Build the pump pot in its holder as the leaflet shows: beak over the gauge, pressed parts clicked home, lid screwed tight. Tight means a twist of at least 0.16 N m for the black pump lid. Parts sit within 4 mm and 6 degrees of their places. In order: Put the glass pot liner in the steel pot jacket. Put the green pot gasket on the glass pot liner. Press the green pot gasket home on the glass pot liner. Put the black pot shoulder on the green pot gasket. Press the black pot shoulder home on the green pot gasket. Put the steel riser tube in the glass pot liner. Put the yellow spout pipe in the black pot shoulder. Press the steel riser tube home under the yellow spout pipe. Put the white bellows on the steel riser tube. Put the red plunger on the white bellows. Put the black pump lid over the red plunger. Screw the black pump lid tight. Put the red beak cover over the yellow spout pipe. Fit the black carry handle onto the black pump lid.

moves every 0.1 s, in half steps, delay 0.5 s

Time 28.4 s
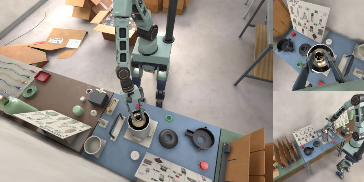C560 R480693321520584450408499462039e476568413

R501522502
R499516503
R501508502500500500500
hold
hold
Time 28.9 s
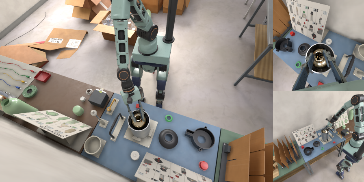C560 R480696321519584449408498462039e473570412

R500500500
hold
hold
hold
R500498500
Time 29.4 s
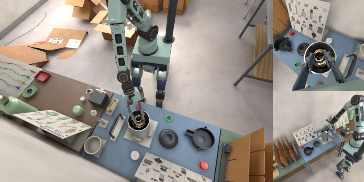C560 R480700321520584449408498462039e468572410

hold
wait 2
R500498500500500500527
R500500500
hold
hold
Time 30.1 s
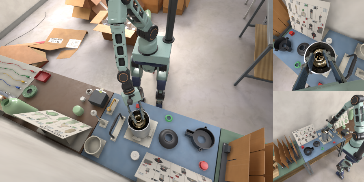C560 R480700321520584449408498462039e469572410

hold
hold
hold
hold
R499488503
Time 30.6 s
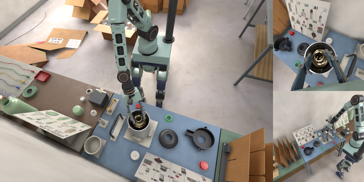C560 R480700321520584449408498462059e469572410

R498476504
R501468506
R507466508
R526472513500502500500
R549482518500506500497
R571496523500512500500
R582508526500516500484
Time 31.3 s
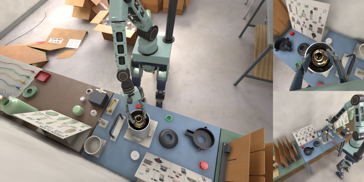C560 R480697322520584449408498462066e471570412

R568516525502516499500e460508507
R543518519502514499500e432518498
R529514511499510498500e442522492
R536512509499508498500e459520485
R536512509501510497500
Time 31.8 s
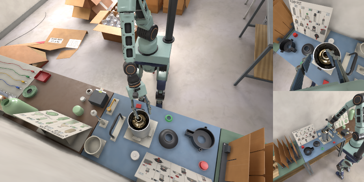C560 R490691326517584448406498466063e480565418

R540524514502514499486
R559544521500520500500
R574558524500526500475
R576570528499528498500
R569574527500528500500
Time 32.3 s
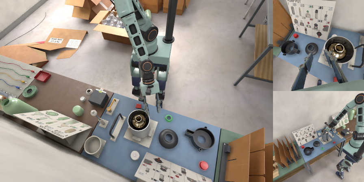C560 R503695331510584446402498479049e469569417

R564578527500530500500
R560580528500530500500
R557584527500528500500
R551582521500528500500
R539576515500524500500
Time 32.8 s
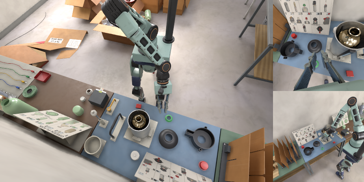C560 R519708336500583445400499499021e466583395

R527564510502520499500
R514546504502514499500
R505528497500508500500
R501514497
hold
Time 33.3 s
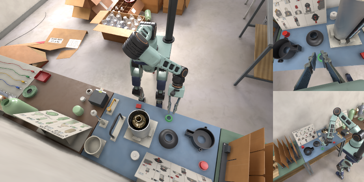C560 R536730343485583447404500527021e486609367

hold
R499508498
R496522493e492522493
R494538490
R492546486
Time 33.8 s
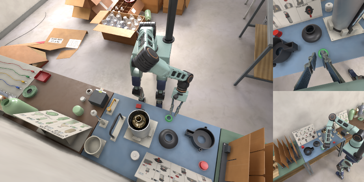C560 R540741343479584449408499538021e495621362

R495546487
R495540487
R495530491
R497520495
R498510497
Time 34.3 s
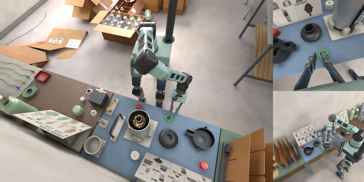C560 R539744343479584450407500538021e494625360

hold
R500500500
R500500500500500500479
hold
hold
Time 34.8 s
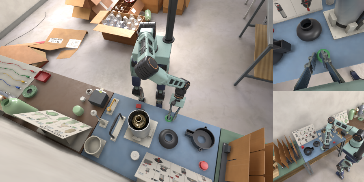C560 R538755339479584450407499538021e495633359

hold
hold
R501500502
hold
hold
